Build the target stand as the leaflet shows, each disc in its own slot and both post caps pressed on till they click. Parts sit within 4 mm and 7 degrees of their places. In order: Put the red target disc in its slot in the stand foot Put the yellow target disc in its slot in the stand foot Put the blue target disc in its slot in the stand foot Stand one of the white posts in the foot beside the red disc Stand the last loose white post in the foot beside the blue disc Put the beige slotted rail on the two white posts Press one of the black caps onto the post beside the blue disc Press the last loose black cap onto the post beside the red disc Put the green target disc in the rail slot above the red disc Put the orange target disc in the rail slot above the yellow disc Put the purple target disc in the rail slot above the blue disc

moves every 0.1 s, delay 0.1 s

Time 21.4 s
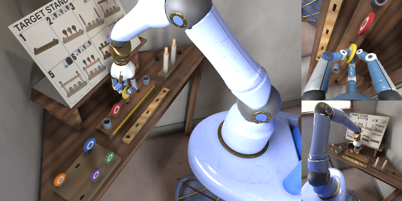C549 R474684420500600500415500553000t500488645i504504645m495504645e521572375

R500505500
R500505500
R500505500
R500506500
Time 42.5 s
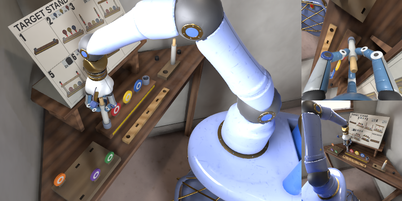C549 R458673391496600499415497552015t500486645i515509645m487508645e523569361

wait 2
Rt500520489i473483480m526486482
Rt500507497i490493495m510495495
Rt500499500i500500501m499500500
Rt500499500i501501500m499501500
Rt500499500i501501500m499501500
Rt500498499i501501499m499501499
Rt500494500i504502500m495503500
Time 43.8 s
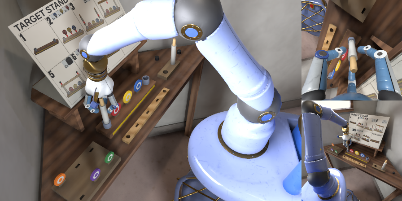C549 R458673391496600499415497552034t500476646i522513646m479512646e523569361

Ri499499500
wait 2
R500498500
R500488500
R500476500
R501463501
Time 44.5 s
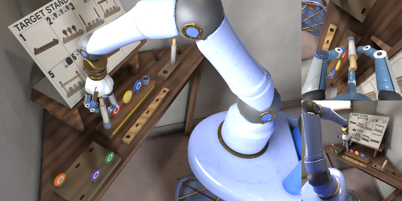C549 R457671390496600499415497552034t500475647i522512646m479512647e524568361

R503456503
R511461515500500499500
R520471528
R526484537
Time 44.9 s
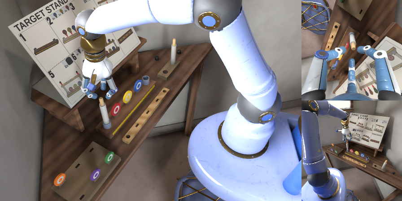C549 R460654393496600499415497552034t500475647i522512646m479512647e532563362

R530494539
R530501540500500499500
R530503541
R530504540
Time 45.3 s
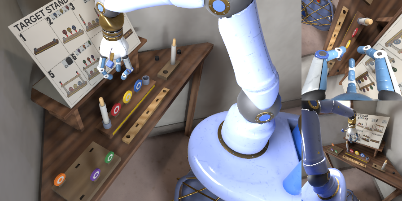C549 R472650411496600499415497552034t500475647i522512646m479512647e538560368

R530503540500500499500
R530503540e498502511
R530504541
R530504540501500499500
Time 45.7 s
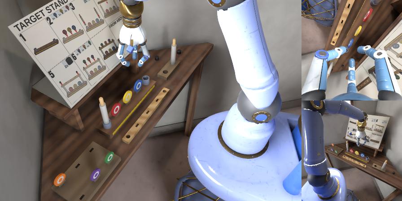C549 R485652429497600499415498552034t500475647i522512646m479512647e539560374

R530503541
R530503541
R529504540
R529504540501500499500
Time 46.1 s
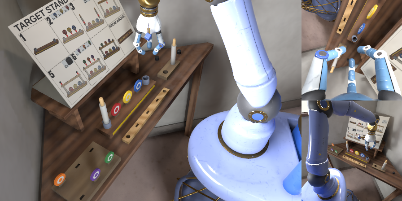C549 R498654448498600499415499552034t500475647i522512646m479512647e537562382

R530504541
R530504540
R530505540
R529509540501501499500
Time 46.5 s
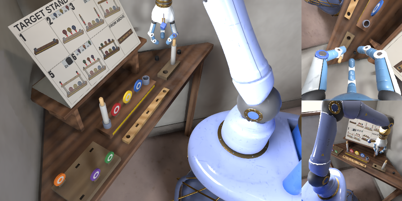C549 R512656466499600499415500552034t500475647i522512646m479512647e536567393

R527514536
R519518525
R510518513
R503511505
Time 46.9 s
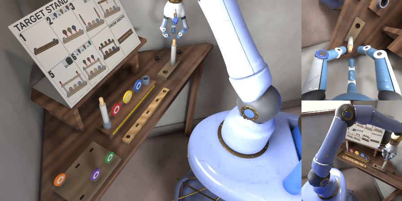C549 R523662481500600499415500553034t500475647i522512646m479512647e536573406

hold
hold
hold
hold
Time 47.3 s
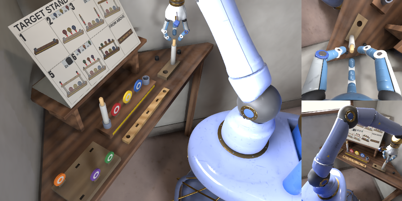C549 R523665483500600500415500553034t500475647i522512646m479512647e536575407

R500509499
R500518499
R500523500
R500526500t500503500i498499500m502499500
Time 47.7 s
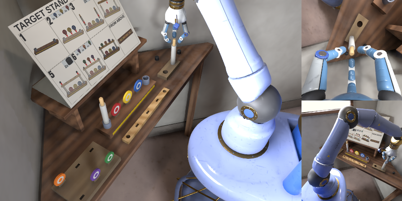C549 R523668482500600500415500553034t500475647i522512646m479512647e535576408

R500524500t500505500i496498500m504498500e492510506
R500519500m504498500
R500510500t500505500i496498500m504498500
R500503500t500505500i496498500m504497500
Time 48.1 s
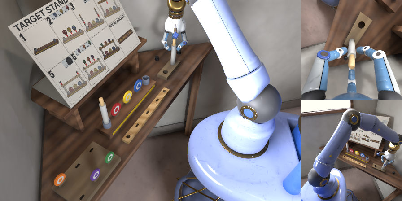C549 R523678483500600500415500553028t500478647i520511646m481511647e532580411

Rt500505500i496498500m504497500
Rt500505500i496498500m505497500
Rt500499500i500499500m502499500
Rt500511494i486491492m514492492
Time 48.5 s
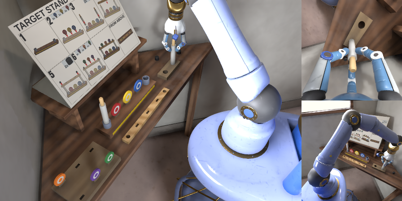C549 R523680483500600500415500553019t500484647i516510647m485509647e532580411

Rt500522487i473484480m527485480
Rt500530481i464480470m535480470
R500498500i466480471m533481471
R500491500t500528482i466480472m533481472
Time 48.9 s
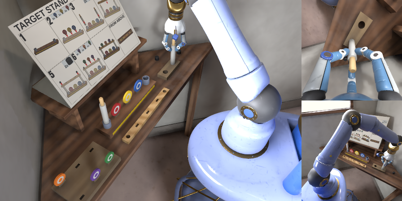C549 R523680483500600500415500553015t500485646i514509646m487507646e532580411

R500483499t500527482
R498475498
R495469495
R486467485
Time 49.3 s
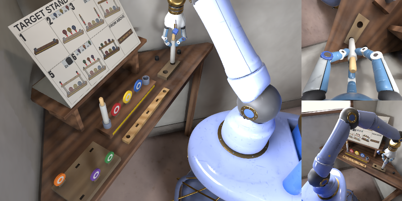C549 R522671482500600500415500553015t500486645i514509646m487507646e533577408

R476468474
R469474466
R465481463
R464486461
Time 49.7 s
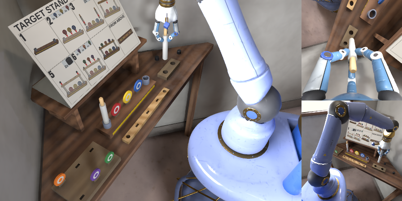C549 R512658469500600501415499553015t500486645i514509646m487507646e534570397

R464491461
R465501462499499500500i467478472
R468511466
R479519478
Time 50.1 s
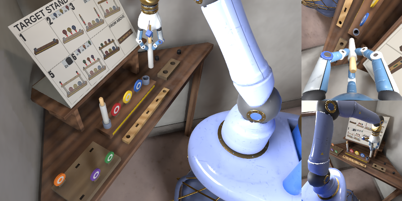C549 R496657452500600500415500552015t500486645i514509646m487507646e534566386

R492523491
R498516498
hold
hold
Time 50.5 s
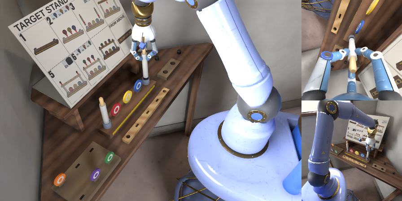C549 R492664448500600500415500552015t500486645i514509646m487507646e530567385

hold
hold
R501500501
R502501501500500501500
R501503501
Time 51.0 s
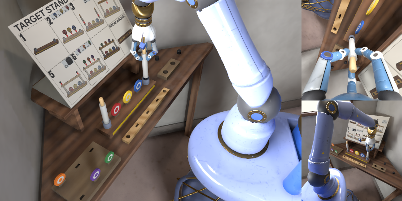C549 R492664448500600500415500552015t500486645i514509646m487507646e530567385

R500504500
R500505500
R500505500
R500505500
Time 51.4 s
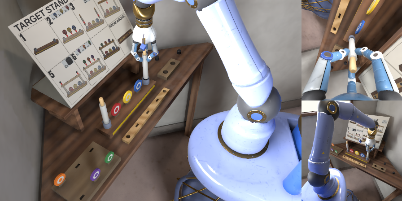C549 R493666448499600500415499552015t500486645i514509646m487507646e530567386

R501505500
R501505500e496502499
R500505500
R499505500
